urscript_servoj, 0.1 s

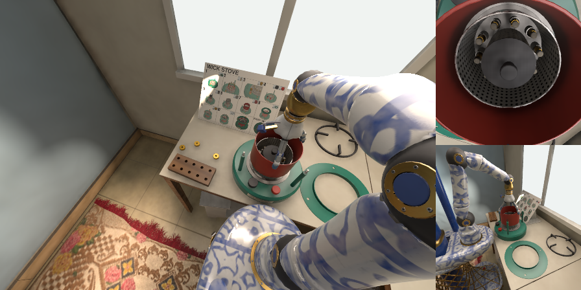R joints -4 1 8 117 -1 60 13, 422 72 1016, 1 0 -100, 100 -1 1, 142, tips 0 -91 140, 79 46 140, -79 45 140. Torso joints 500. Base. Camera 35 174 1515, 53 18 -83, 32 -95 -1
servoj([-0.0668, 0.0227, 0.1446, 2.0464, -0.0093, 1.0497, 0.2265])
rq_move(0)
set_thumb([0.000, -0.091, 0.140])
set_index([0.079, 0.046, 0.140])
set_middle([-0.079, 0.045, 0.140])
set_torso([0.500])
set_base([0.000, 0.000, 0.0000])

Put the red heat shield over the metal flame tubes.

servoj([-0.0667, 0.0440, 0.1442, 2.0785, -0.0132, 0.9979, 0.2200])
set_thumb([0.000, -0.070, 0.148])
set_index([0.049, 0.027, 0.150])
set_middle([-0.053, 0.029, 0.149])
